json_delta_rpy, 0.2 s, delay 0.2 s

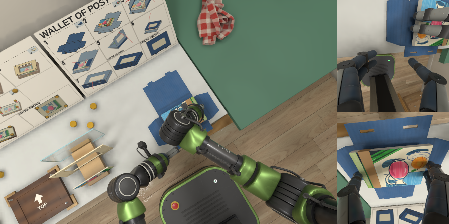R 493 -89 40, 18 2 -98, -2 100 2, 126, tips 0 -77 144, 12 77 145, -12 76 146. L 411 41 46, 13 -34 -93, -4 -94 33, 69, tips 0 44 146, 12 -43 147, -12 -43 147. Base. Camera 386 35 944, 17 -9 -98, -50 -87 0

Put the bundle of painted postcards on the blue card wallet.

{"right": {"position": {"x": -1.4, "y": -1.7, "z": -11.2}, "rotation": {"roll": 0.0, "pitch": -0.1, "yaw": -0.9}, "grip": 0.96}}
